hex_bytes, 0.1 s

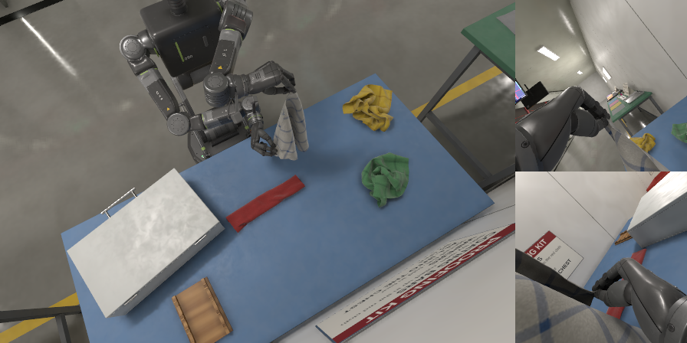R 1 1002 496, 79 9 -61, -61 0 -79, 0, tips 14 42 125, 24 48 125, 6 49 126, -10 43 56, -22 42 51. L 55 707 553, 69 70 20, -67 72 -19, 0, tips 15 -42 124, 24 -49 125, 6 -46 125, -10 -43 56, -22 -42 51. Base. Camera 2019, -6 92 38, 100 6 0

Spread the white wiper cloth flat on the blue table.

82485E7A38577A17E8FFE8008008008008008008008008008008008008008008007FA81480A7F086286BFFF800800800800800800800800800800800800800800800800800800
